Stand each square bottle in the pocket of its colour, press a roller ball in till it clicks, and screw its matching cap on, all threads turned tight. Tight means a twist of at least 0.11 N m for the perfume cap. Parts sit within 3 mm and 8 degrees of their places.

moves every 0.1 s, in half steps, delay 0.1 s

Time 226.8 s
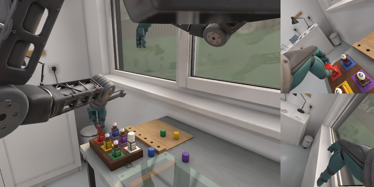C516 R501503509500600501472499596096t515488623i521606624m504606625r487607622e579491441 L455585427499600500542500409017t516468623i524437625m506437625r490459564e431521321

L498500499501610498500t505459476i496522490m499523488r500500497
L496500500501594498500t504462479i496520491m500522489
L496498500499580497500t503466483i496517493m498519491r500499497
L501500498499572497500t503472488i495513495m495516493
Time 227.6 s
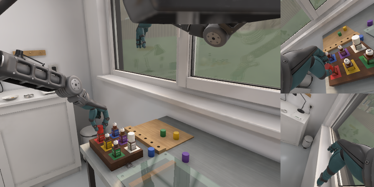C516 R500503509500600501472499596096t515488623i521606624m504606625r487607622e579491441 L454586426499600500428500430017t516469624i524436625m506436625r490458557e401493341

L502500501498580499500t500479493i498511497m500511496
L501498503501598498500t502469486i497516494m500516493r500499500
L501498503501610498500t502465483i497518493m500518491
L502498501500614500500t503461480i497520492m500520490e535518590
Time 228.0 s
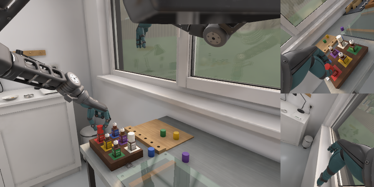C516 R501503509500600501472499596096t515488623i521606624m504606625r487607622e579491441 L454586427500600501401500488017t517469623i523437625m505437625r490457556e406497354

L501500503500616500500t503459477i497522491m499522488
L499500502499616502500
L498502499499616502500t503462480i496519492m496520489
L498500499499616502500t504469486i497514495m494517492r500499499e543490582
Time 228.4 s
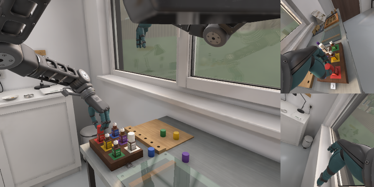C516 R501503509500600501472499596096t515488623i521606624m504606625r487607622e579491441 L454586427501600501424500564017t514469623i525438624m511436625r490457556e415499371

L499500502499616502500t505476490i498510496m496513494r500499498
L501500503501614503500t504483494i499508497m502511496r500500499e532482562
L502502501501596503500i498509497
L500500500499570502500t500481494i498511497
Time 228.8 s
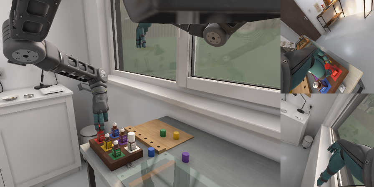C516 R501503509500600501472499596096t515488623i521606624m504606625r487607622e579491441 L454586427501600500494500600017t518469623i524436625m506437625r490456555e421496384

L497500501500540500500t498480493r500500501
Lt498470487i498516494m499514493
L497500501t498466484i497519493m499517492
Lt499464482i497520492m499518491
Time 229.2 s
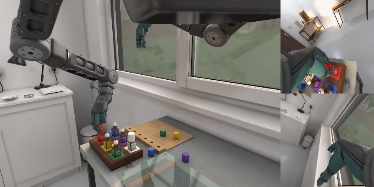C516 R501503509500600501472499596096t515488623i521606624m504606625r487607622e579491441 L455586427501600500518500598017t519468624i523436625m505438625r490456555e422495385

Lt499467485i498518494m500516492
Lt499486495i500508498m501507497
Lt501501500i501499500m501499500
L500490500t501503500i500497500m501497500
L500474500t500505500i500496500m500495500
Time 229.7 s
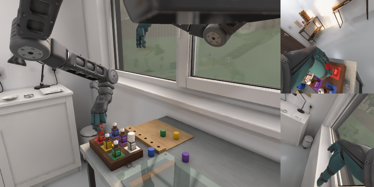C516 R501503509500600501472499596096t515488623i521606624m504606625r487607622e579491441 L454585427501600500518500598021t520470624i523434625m505436625r490456555e422495385

L515462496500484500500t498509500i500491500m500490500r500502504
L538458488500464500500t497509500i500493500m501491500r500501505
L567466477500446500500i500497500m501494500r500501505
L591476468500436500500t497502500m501499500r500501505
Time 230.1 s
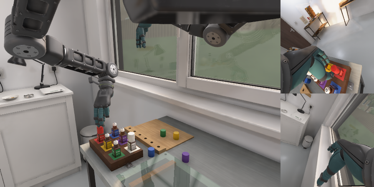C516 R500503509500600501472499596096t515488623i521606624m504606625r487607622e579491441 L461577425500600501496499600038t517479624i523426625m506426625r490458560e419495382

L610488463500434500500r500501505e501520478
L618494460498438499500r500501504e506524481
L622500460498442499500i501500500r500501503e511530481
L623506458500444500500e516536479
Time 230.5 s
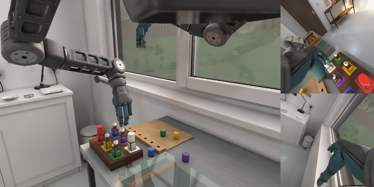C516 R501503509500600501472499596096t515488623i521606624m504606625r487607622e579491441 L482575417500600500458500591037t515480624i523427625m506427625r490459565e419498379

L624512456500444500500e520538478
L623516458501444498500e523538477
L622520460501444498500
L621524459501442498500
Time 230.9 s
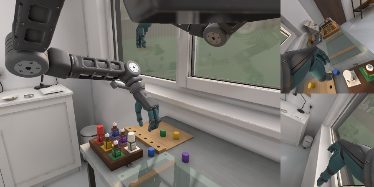C516 R501503509500600501472499596096t515488623i521606624m504606625r487607622e579491441 L507578409500600500426500567037t515479624i524427625m506427625r490460566e423506375

L618530460500440500500
L611534461500438500500
L595538468501446498500
L575540474501458498500
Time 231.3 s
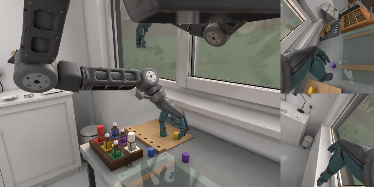C516 R501503509500600501472499596096t515488623i521606624m504606625r487607622e579491441 L530584400500600499405500531037t515479624i524427625m506427625r490460566e431515369

L548538484503476499500
L526532492502490501500
L508520497
hold
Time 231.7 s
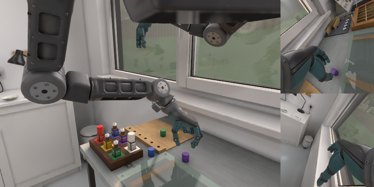C516 R501503509500600501472499596096t515488623i521606624m504606625r487607622e579491441 L539591397500600500401500516037t515479624i524427625m506427625r490460566e438522364

hold
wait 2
L499512502
L499524502
L500540500
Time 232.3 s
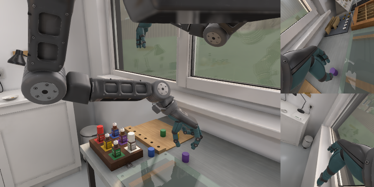C516 R501503509500600501472499596096t515488623i521606624m504606625r487607622e580491441 L539593397500600500401500516037t515479624i524427625m506427625r490460566e439522364

L500546500
L500542500
L500528500
L500514500
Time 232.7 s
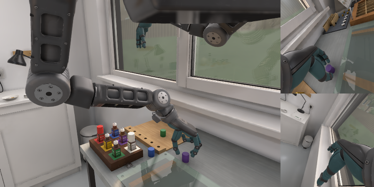C516 R501503509500600501472499596096t515488623i521606624m504606625r487607622e580491441 L539601397500600500401500516037t515479624i524427625m506427625r490460566e441523364

hold
hold
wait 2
Lt500489500i500510500m500511500
Lt501489498i499505499m500505499r500500499
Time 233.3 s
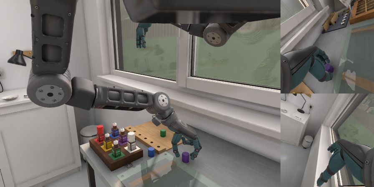C516 R501503509500600501472499596096t515488623i521606624m504606625r487607622e579491441 L539602397500600500401500516034t515478624i524429625m506429625r490460566e442523364

L502500501t500498500i499503500m500503500r501500500
Lt500499501i500504501m500504501r501500500
Lt499506502i500502501m500503501
L498498499i500505500m500505500r499500500
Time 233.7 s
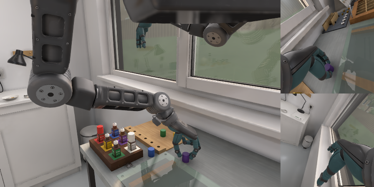C516 R501503509500600501472499596096t515488623i521606624m504606625r487607622e580491441 L539602397500600500401500516023t515473624i524435626m506436626r491460566e442523364

L498488499500498500500t502480494i499511496m500510496r499500499
L497476501500492500500t500494500i500502500m500501500r499500500
L491466505500476500500t502481495i499508498m500508497r500500499
L480460506500456500500t504465485i497518493m499517492r500500497
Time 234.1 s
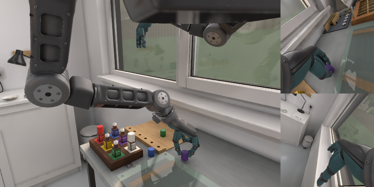C516 R501503509500600501472499596096t515488623i521606624m504606625r487607622e580491441 L539598398500600500400500509019t515471625i524437626m506437625r490460565e439523362

L467458510500434500500t505458478i496524490m499522488
L457458514500422500500t504465484i496520492m499518491r500500497
L448456519500416500500t502474489i497514494m501513493r500500497
L439456524500414500500t501481493i498512496m504509496
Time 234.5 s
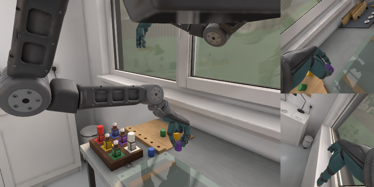C516 R501503509500600501472499596096t515488623i521606624m504606625r487607622e580491441 L532590400500600500406500466016t516469624i523438625m504439625r490460562e434524350

L433458527500414500500t499486495i499509497m500507497r500499497
L428460530502416501500t499491497i499506498m500505498r500499497
L425462531502418501500t499494499i499504499m500503499
L423464532500418500500t500492498i498506498m500505498r500499498
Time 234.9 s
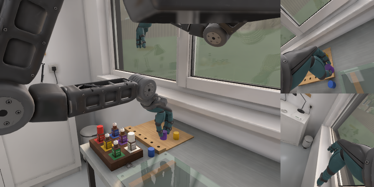C516 R501503509500600501472499596096t515488623i521606624m504606625r487607622e580491441 L516580407501600500448501415018t515471624i524438625m506438625r490459558e435524325

L423468532499418502500t501484495i498508497m500508496
L423470532499416502500t502479493i498510496m500510495r500499499
L423476532499416502500t502475492i498512496m500512495r500499499
L423480532499414502500t503470488i497515494m499514493
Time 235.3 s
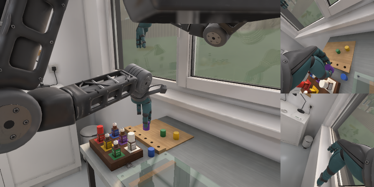C516 R501503509500600500472499596096t515488623i521606624m504606625r487607622e580491441 L500574414501600500504500400017t515471624i524439625m506439624r490458557e446527315

L427484531499412502500t503468487i497516494m499515493
L433490527499412502500t503470488
L444498523499420502500t503472489i497515494e566520529
L452506520499430502500t503475490i497514495m501513494e533518545
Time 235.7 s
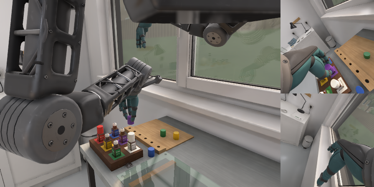C516 R501503509500600501472499596096t515488623i521606624m504606625r487607622e580491441 L487571419501600500555500417016t515470624i524439625m505439624r490457556e460530314

L461516520499452502500t502478492i498511496m501510495e504512541
L472526514500474500500t501481494i499510497m501509497e498506525
L487528505500490500500t501483495m500508497e496502509
L496522500t501484495i498509497
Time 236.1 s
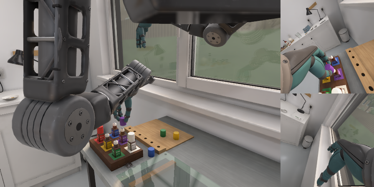C516 R501503509500600501472499596096t515488623i521606624m504606625r487607622e579491441 L479576422501600500577500437017t514470624i524439625m506438625r490457556e463532321

Lt501487496i498507498m500507497
L502504501t501488497
Lt502484495i498509497m499509496
Lt502481494i498510496m499510495
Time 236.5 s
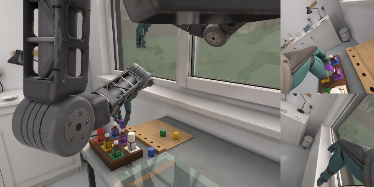C516 R501503509500600501472499596096t515488623i521606624m504606625r487607622e579491441 L480577422501600500577500437018t514471624i524439625m506438625r490457556e463532321

hold
Lt503478493i498511496m500511496
Lt503473490i497513495m500512494
Lt504471489i497514495m500514494
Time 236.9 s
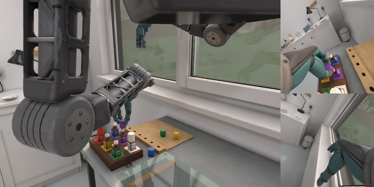C516 R501503509500600501472499596096t515488623i521606624m504606625r487607622e579491441 L480577422501600500577500437017t515471624i524439625m506439624r490457556e463532321

Lt503472489m500513494
L497500503504500502500t503473490
L496502505505500502500t503475491i498513495m499512494
L497504503t503477492i498512496m499511495
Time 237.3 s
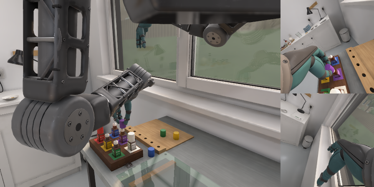C516 R501503509500600501472499596096t515488623i521606624m504606625r487607622e579491441 L479577423500600502577502437017t515471624i524439625m506439625r490457556e463532321

L500508500t502480493i498510496m499509496
L500512500t502483495i498509497m500508497
L498516499t502484495
L498518499
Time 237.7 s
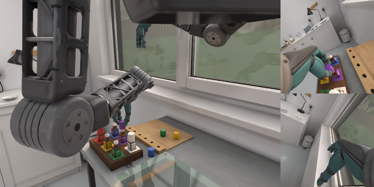C516 R501503509500600501472499596096t515488623i521606624m504606625r487607622e579491441 L479579423500600503577502437017t515471624i524439625m506439625r490457556e463532321

L500516500
L502514501t502481494i498510497m500509496
L500512500t502479493i497511496m500510495
L500512500i497512496
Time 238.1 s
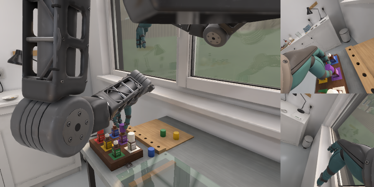C516 R501503509500600501472499596096t515488623i521606624m504606625r487607622e579491441 L479582423500600503577502437017t515471624i524439625m506439625r490457556e463532321

L498510499
L500506500t502478492m500511495
Lt502477492i498513495
Lt502476491
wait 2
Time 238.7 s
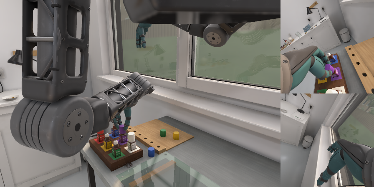C516 R501503509500600501472499596096t515488623i521606624m504606625r487607622e579491441 L479584423500600503577502437017t515471624i523439625m506439624r490457556e463532321

L500504500499524502500
L502504501499550502500
L500504500500582500500e386470487
L500504500501602498500
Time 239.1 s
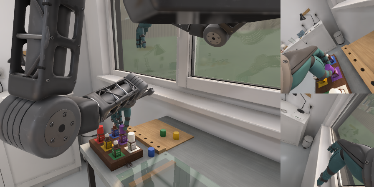C516 R500503509500600501472499596096t515488623i521606624m504606625r487607622e579491441 L479584423499600503561503421017t515471624i523439625m506439624r490457556e457531319

L500504500500614500500t502474491m499512495
L503504499500616500500e344422543
L501504498498612499500
L496504498498606499500t503474491i498513495
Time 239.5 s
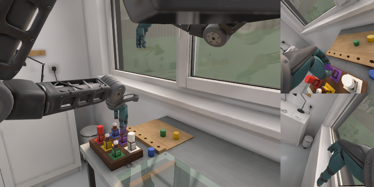C516 R501503509500600501472499596096t515488623i521606624m504606625r487607622e579491441 L480584423501600503487503401017t514471624i523439625m506439624r490457556e428520323

L499504497499594497500
L498504499499582497500
L498504499499576497500
L499504497498576499500
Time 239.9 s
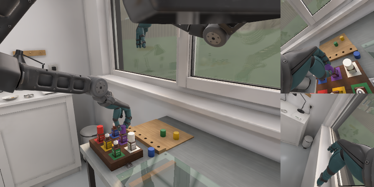C516 R500503509500600501472499596096t515488623i521606624m504606625r487607622e579491441 L480584423502600501431503428017t515471624i523439625m505439624r490457556e409504339

L498504499500576500500
L500504500501578498500
L501502498499586497500
L501502498498600499500t501475491e528508576
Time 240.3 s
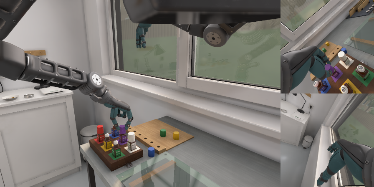C516 R500503509500600501472499596096t515488623i521606624m504606625r487607622e579491441 L479584423502600500402502482017t515471624i524439625m505439624r490457556e407498355

L503502499500610500500
L503502499500614500500
L503504499498616499500
L500502500498618499500e561500595
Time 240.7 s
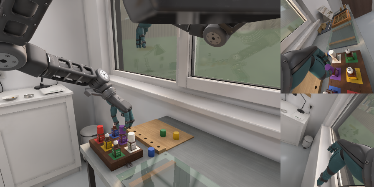C516 R500503509500600501472499596096t515488623i521606624m504606625r487607622e579491441 L479584422502600499412502548017t515471624i524439625m505439624r490457556e413500368

L500502500500618500500
L501504498499618502500t501476491m500511495e560488581
L503504499499616502500e557480575
L500502500499616502500
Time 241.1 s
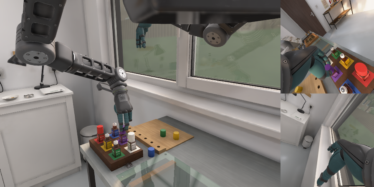C516 R500503509500600501472499596096t515488623i521606624m504606625r487607622e579491441 L479585422500600498475502597017t515471624i524439625m505439624r490457556e425499385

L500502500499604502500
L500502500500580500500
L500502500500550500500
L500502500500524500500
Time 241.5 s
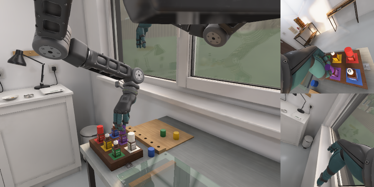C516 R500503509500600501472499596096t515488623i521606624m504606625r487607622e579491441 L479585423499600498541502591017t515471624i524439625m505439624r490457556e434495395

hold
hold
L502500501503500499500t500481494i498510496m500509496
L501500503503494497500t500494499i499503499m500503499
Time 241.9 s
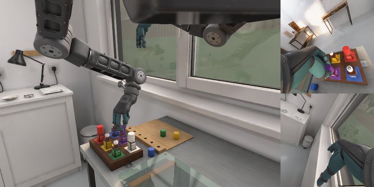C516 R500503509500600501472499596096t515488623i521606624m504606625r487607622e579491441 L479585423499600498544502590017t515471624i524439625m505439624r490457556e434495395

L501500503503468497500t500501500i500499500m500499500
L501500503501436498500t500503500i500497500m500497500e482506481
L499502502500406500500t500504500i500495500m500495500
L497500501500388500500t501506500i500492500m500492500r500502504
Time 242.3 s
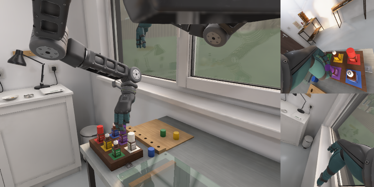C516 R501503509500600501472499596096t515488623i521606624m504606625r487607622e579491441 L479584423500600500516500599022t514474624i524436625m505436625r490457556e431496393

L497500497500378500500t501504500m501492500r500503506e443512436
L497500497500376500500t500502500m501496500r500503507
L498500499500376500500r500501506
L499500497501378498500e435498408
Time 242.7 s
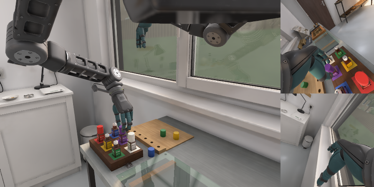C516 R500503509500600501472499596096t515488623i521606624m504606625r487607622e580491441 L479585423499600500435500576034t515478624i524429625m506429625r490460563e421498381

L499500497503378499500m500500501
L499500497503378499500i500500501
L502500496501390498500t500499500r500500501
L503498497501404498500
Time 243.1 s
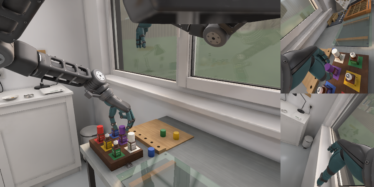C516 R500503509500600500472499596096t515488623i521606624m504606625r487607622e579491441 L478585422500600500400500491034t515478624i524429626m506429626r490460566e407497359

L504498500503412499500e487506431
L504498500503416499500e506532417
L504500495500418500500e523550412
L503502497500420500500
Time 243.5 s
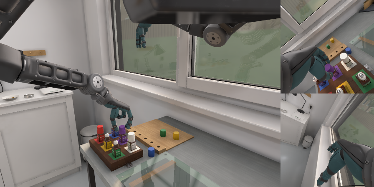C516 R500503509500600500472499596096t515488623i521606624m504606625r487607622e579491441 L479584422500600500419500442033t515477624i524429626m506429626r490460566e406499348

L503502499500416500500
L502500501500410500500e570568419
L504500500500402500500
L503502499501390503500
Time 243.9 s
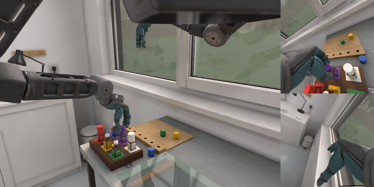C516 R500503509500600500472499596096t515488623i521606624m504606625r487607622e579491441 L479584422502600500466500406033t515477624i524429626m506429626r490460566e415510332

L500502500500380504500
L500502500499374502500e669578469
L500502500499382502500
L500500500498404504500
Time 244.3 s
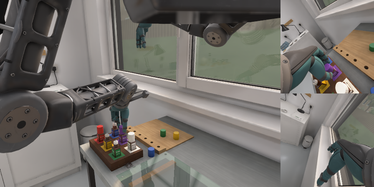C516 R501503509500600500472500596096t515488623i521606624m504606625r487607622e579491441 L479585423502600501555500417033t515477624i524429626m506429626r490460566e451530319

L503500499498434504500
L503500499499468502500
hold
hold
